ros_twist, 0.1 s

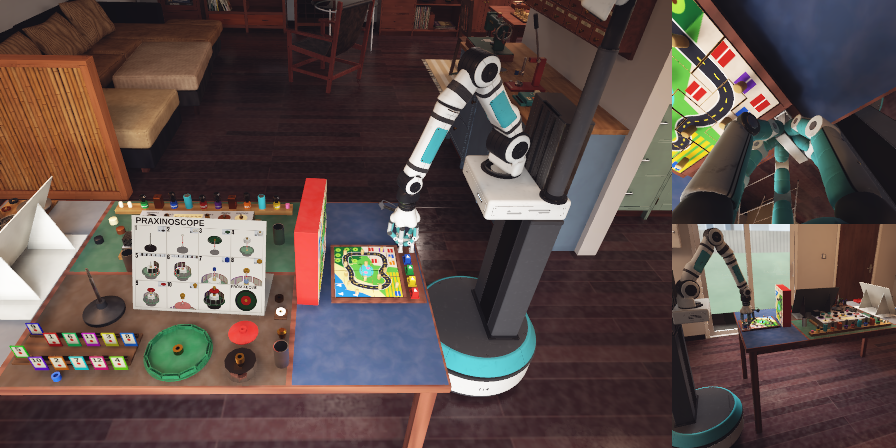R 424 162 837, -1 2 -100, -100 2 1, 15, tips 0 -13 144, 12 -3 146, 12 12 144, -12 11 144, -12 -4 145. Base. Camera 714 1437 1880, -3 -80 -60, -100 2 2

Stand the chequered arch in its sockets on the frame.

twist: {linear: {x: 0.000, y: 0.000, z: 0.000}, angular: {x: 0.00, y: 0.00, z: 0.00}}
gripper: {position: 0.000}
thumb: {thumb_x: 0.000, thumb_y: -0.014, thumb_z: 0.001}
index: {index_x: 0.050, index_y: 0.024, index_z: 0.030}
middle: {middle_x: 0.050, middle_y: -0.010, middle_z: 0.015}
ring: {ring_x: -0.050, ring_y: -0.010, ring_z: 0.015}
little: {little_x: -0.045, little_y: 0.021, little_z: 0.030}
cmd_vel: {linear: {x: 0.000, y: 0.000}, angular: {z: 0.00}}
